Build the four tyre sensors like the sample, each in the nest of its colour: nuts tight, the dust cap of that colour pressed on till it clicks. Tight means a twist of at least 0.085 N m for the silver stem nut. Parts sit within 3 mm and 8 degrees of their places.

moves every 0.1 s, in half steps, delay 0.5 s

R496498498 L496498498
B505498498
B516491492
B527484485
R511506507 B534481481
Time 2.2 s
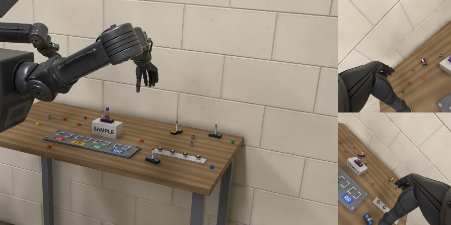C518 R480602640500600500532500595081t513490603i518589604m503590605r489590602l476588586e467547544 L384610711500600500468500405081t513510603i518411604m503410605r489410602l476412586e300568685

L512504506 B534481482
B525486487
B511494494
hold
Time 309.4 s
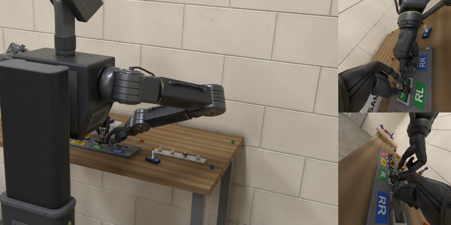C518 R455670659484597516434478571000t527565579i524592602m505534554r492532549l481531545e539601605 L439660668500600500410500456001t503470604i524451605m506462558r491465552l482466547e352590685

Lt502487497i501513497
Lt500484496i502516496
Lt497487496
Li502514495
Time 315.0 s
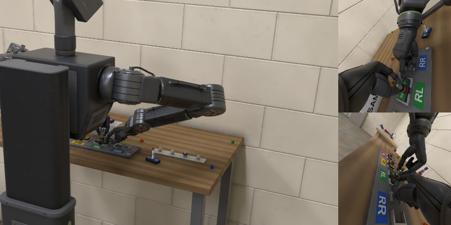C518 R455670659485597516434478571000t527565579i524592602m505534554r492532549l481531545e539601605 L439660668500600500410500456000t506468604i521452606m506462558r491465552l482466547e352590685

Lt510502499i491499499
Lt506496499i495505499
Lt502489497i499512497
Lt501485497i502516496
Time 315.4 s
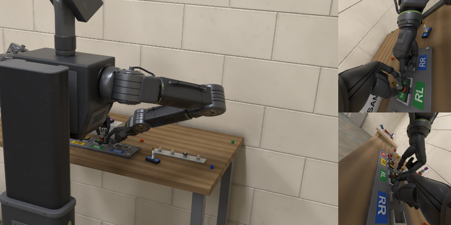C518 R455670659484597516434478571000t527565579i524592602m505534554r492532549l481531545e539601605 L439660668500600500410500456003t503471604i525450606m506462558r491465552l482466547e352590685

Lt497487496i503515495
hold
Lt497487496
Ri499493503 Li502515495
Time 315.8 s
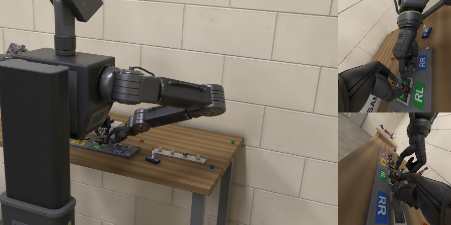C518 R455670659484597516434478571000t527565579i524592602m505534554r492532549l481531545e539601605 L439660668500600500410500456006t515473604i513447605m506462558r491465552l482466547e352590685

Lt500486496i502515494
Lt500485496
Li501515495
Ri499493502 Lt503484496i501515495
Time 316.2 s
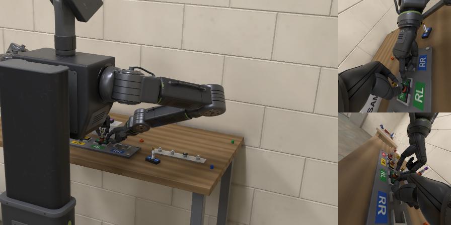C518 R455670659485597516434478571000t527565579i524592602m505534554r492532549l481531545e539601605 L439660668500600500410500456002t513471604i515449605m506462558r491465552l482466547e352590685

Ri499492502
Ri500493502 Lt497499500i503502499
Lt496502500i504498500
Lt496503500
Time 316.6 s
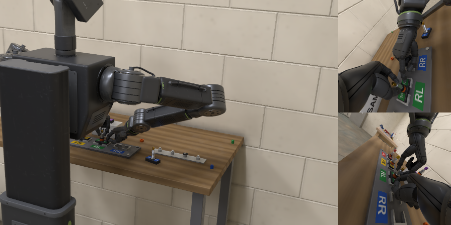C518 R455670659484597516434478571000t527565579i524593602m505534554r492532549l481531545e539601605 L439660668500600500410500456001t509470604i517450605m506462558r491465552l482466547e352590685

Ri499493502 Lt499504500i500496500
Lt505506500i495495500
Lt510506500i490495500
Lt512504500i490496500
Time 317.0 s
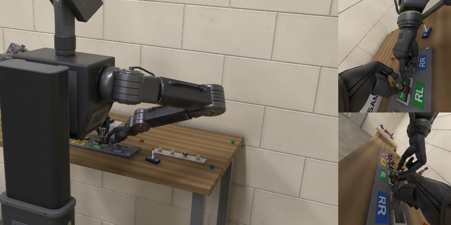C518 R455670659484597516434478571000t527565579i524592602m505534554r492532549l481531545e539601605 L439660668500600500410500456000t505469604i522452605m506462558r491465552l482466547e352590685

Lt508499499i494502499
Lt503491498i498509498
Lt500485496i501515496
Lt497486497i502515496
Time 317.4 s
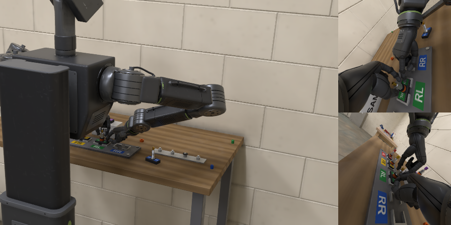C518 R455670659484597516434478571000t527565579i524592602m505534554r492532549l481531545e539601605 L439660668500600500410500456006t506473604i521447605m506462558r491465552l482466547e352590685

hold
Ri499493503 Lt497487496i503515495
hold
Lt499486495i503515494
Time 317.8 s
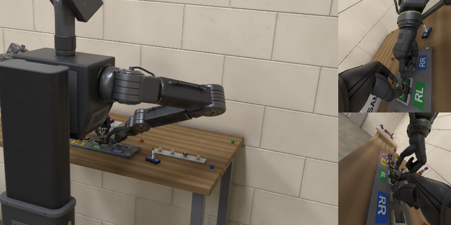C518 R455670659485597516434478571000t527565579i524592602m505534554r492532549l481531545e539601605 L439660668500600500410500456006t515473604i513448605m506462558r491465552l482466547e352590685

hold
Ri499493502 Lt500485496i502515495
Lt501484496
hold
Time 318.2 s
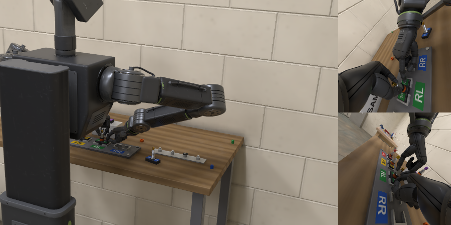C518 R455670659485597516434478571000t527565579i524593602m505534554r492532549l481531545e539601605 L439660668500600500410500456002t512471604i514449605m506462558r491465552l482466547e352590685

Ri499493502 Lt497498500i503503499
Lt496500500i505501499
Lt495502500i506499500
Lt498503500i503498500
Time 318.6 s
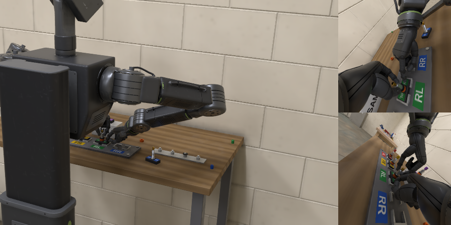C518 R455670659484597516434478571000t527565579i524593602m505534554r492532549l481531545e539601605 L439660668500600500410500456001t509470604i518451605m506462558r491465552l482466547e352590685

Lt503505500i498495500
Ri500493502 Lt509506500i492495500
Lt511504500i489496500
Lt509501499i491499499
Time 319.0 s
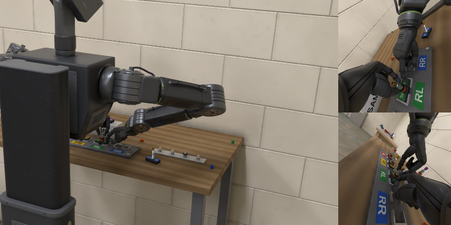C518 R455670659484597516434478571000t527565579i524593602m505534554r492532549l481531545e539601605 L439660668500600500410500456000t504469604i523451605m506462558r491465552l482466547e352590685

Lt505494498i496506498
Lt502487497i501513497
Lt500484496i502516496
Ri499492503 Lt497487497
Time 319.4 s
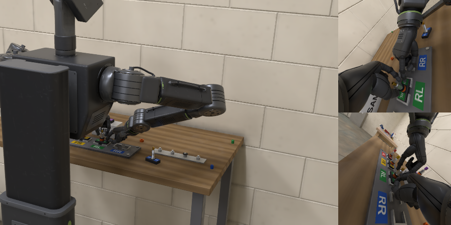C518 R455670659485597516434478571000t527565579i524592602m505534554r492532549l481531545e539601605 L439660668500600500410500456006t507474605i521447605m506462558r491465552l482466547e352590685

Li502515495
Lt497487496i503515495
Lt499486495
Lt500485495i504515494
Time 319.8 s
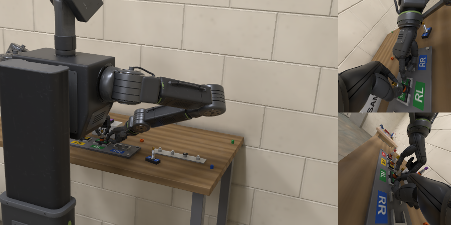C518 R455670659485597516434478571000t527565579i525592602m505534554r492532549l481531545e539601605 L439660668500600500410500456004t515472603i513448605m506462558r491465552l482466547e352590685

hold
Lt501484496i502515495
Li499515495
hold
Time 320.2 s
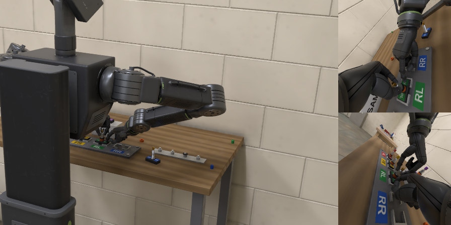C518 R455670659484597516434478571000t527565579i524592602m505534554r492532549l481531545e539601605 L439660668500600500410500456003t512471604i514449605m506462558r491465552l482466547e352590685

Lt498500500i502501500
R500506497497500497500 Lt496503500i504498499
Li504497499
Lt500504500i500496500
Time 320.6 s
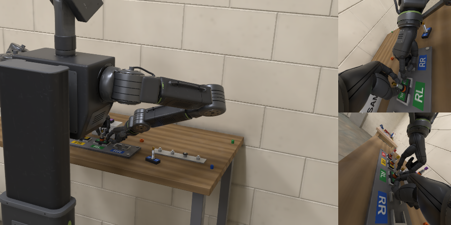C518 R455670659484597516434478571000t527565579i524592602m505534554r492532549l481531545e539601605 L439660668500600500410500456000t508469604i520451605m506462558r491465552l482466547e352590685

Lt506506500i494494500
Ri499492502 Lt511506500i490495500
Lt511504500i490497500
Lt507497499i495503499
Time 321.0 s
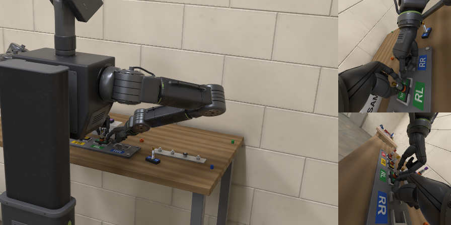C518 R455670659485597516434478572000t527565579i524592602m505534554r492532549l481531545e539601605 L439660668500600500410500456000t504470604i523452605m506462558r491465552l482466547e352590685

Lt503489498i499511498
Lt501484496i502516496
Lt497487497i502515496
Ri498492503 Lt497488496
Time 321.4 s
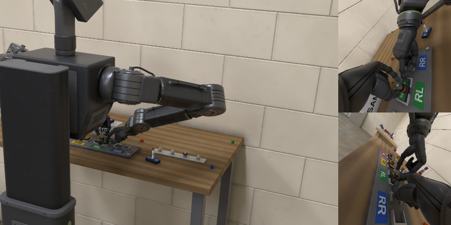C518 R455670659485597516434478572000t527565579i524592602m505534554r492532549l481531545e539601605 L439660668500600500410500456008t508475604i519446605m506462558r491465552l482466547e352590685

Lt498487496i503515495
Lt498486496
Ri499491503
Lt501485496
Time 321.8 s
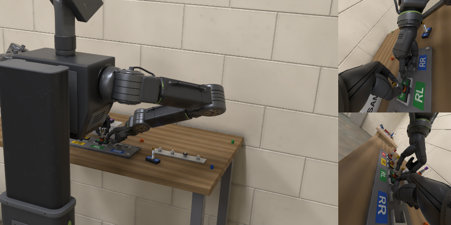C518 R455670659485598516434478572000t527565579i524592602m505534554r492532549l481531545e539601605 L439660668500600500410500456003t515471604i513449605m506462558r491465552l482466547e352590685

Li501515495
Lt502485496
Lt502484496i501515495
Lt497498500i504503500
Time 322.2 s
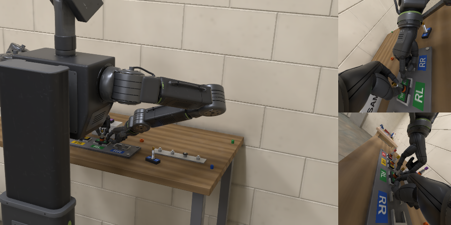C518 R455670658485598516434478571000t527565579i524593602m505534554r492532549l481531545e539601606 L439660668500600500410500456002t511471604i516450605m506462558r491465552l482466547e352590685

Lt496500499i505500499
Lt495502499i504498499
Lt498503500i501497499
Ri499491503 Lt503506500i496495500
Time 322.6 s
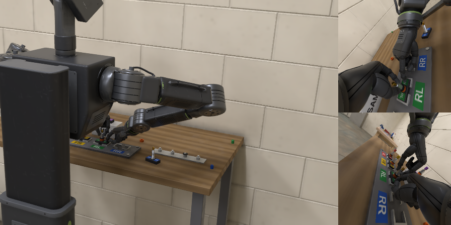C518 R455670659485598516434478571000t527565579i524593602m505534554r492532549l481531545e539601606 L439660668500600500410500456000t508469604i519451606m506462558r491465552l482466547e352590685

Lt509506500i491494500
Lt512505500i490496500
Lt509500500i493500500
Lt504493499i497508499
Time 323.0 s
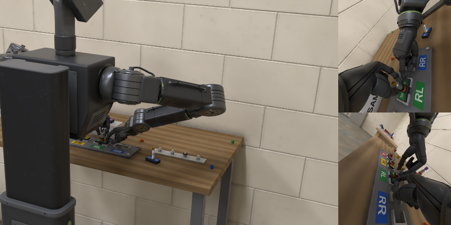C518 R455670659485598516434478571000t527565579i524593602m505534554r492532549l481531545e539601605 L439660668500600500410500456000t503470604i524451605m506462558r491465552l482466547e352590685

Lt501486497i501514497
Lt500484496i502516496
L499500498t497487496
Ri499491503 Li502515495
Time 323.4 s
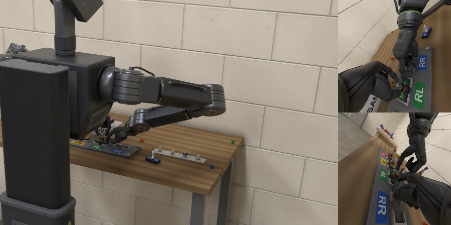C518 R455670659485598516434478571000t527565579i524592602m505534554r492532549l481531545e539601605 L439660668500600500410500456009t513476604i515445605m506462558r491465552l482466547e352590685

Lt497487495i503515494
Lt499486495i504515494
hold
Ri499490503 Lt500485496
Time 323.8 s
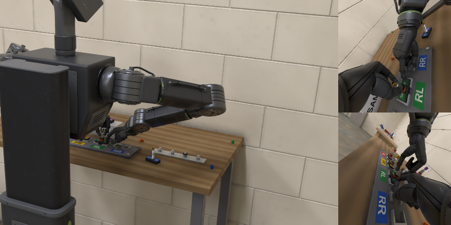C518 R455670659485597516434478571000t527565579i524592602m505534554r492532549l481531545e539601605 L439660668500600500410500456003t515471604i513449605m506462558r491465552l482466547e352590685

Li500515494
Lt503485497i500515495
Lt504485496
Lt497500500i503501500
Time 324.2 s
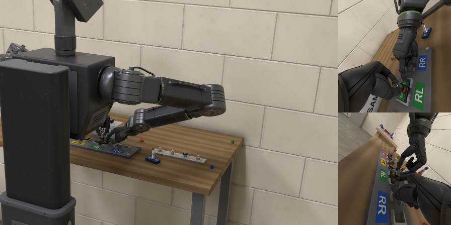C518 R455670659485597516434478572000t527565579i524593602m505534554r492532549l481531545e539601605 L439660668500600500410500456002t511471604i516450605m506462558r491465552l482466547e352590685

Lt495503500i503497500
Lt497504500i502496500
Lt501505500i498495500
Lt507506500i493494500
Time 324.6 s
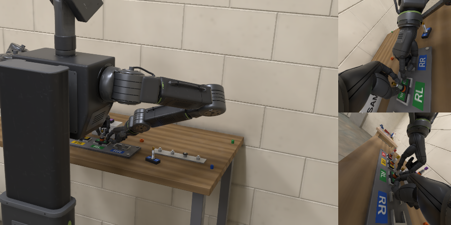C518 R455670659485597516434478572000t527565579i524592602m505534554r492532549l481531545e539601605 L439660668500600500410500456000t507469604i520452605m506462558r491465552l482466547e352590685

Lt511505500i489495500
Lt510502500i491499500
Lt506496499i495505499
Lt503489497i500512497
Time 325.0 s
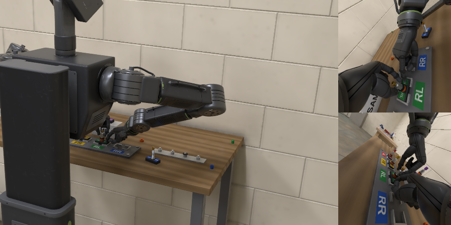C518 R455670659485597516434478572000t527565579i524592602m505534554r492532549l481531545e539601605 L439660668500600500410500456001t503470604i524451605m506462558r491465552l482466547e352590685

Ri500491502 Lt501484496i502516496
Lt498487497i503515496
Ri499491502 Li503514495
Lt497487496i503515495
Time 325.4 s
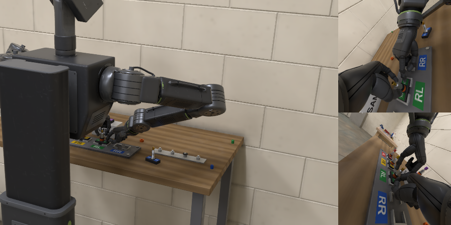C518 R455670659485597516434478572000t527565579i524592602m505534554r492532549l481531545e539601605 L439660668500600500410500456009t513475604i514445605m506462558r491465552l482466547e352590685

Ri499490503 Li502515494
Ri499491503 Lt499486495i502515494
Lt500485495
Ri499490503 Lt501485496
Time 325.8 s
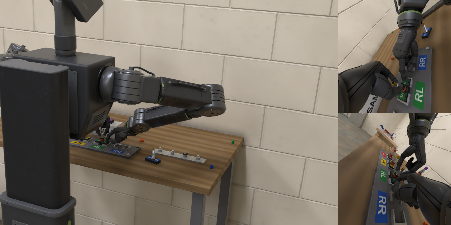C518 R455670659485597516434478572000t527565579i525592602m505534554r492532549l481531545e539601605 L439660668500600500410500456002t515471604i513449605m506462558r491465552l482466547e352590685

Li500515495
Lt503485497i500515495
Lt497499500i504503500
Lt495501500i505500499
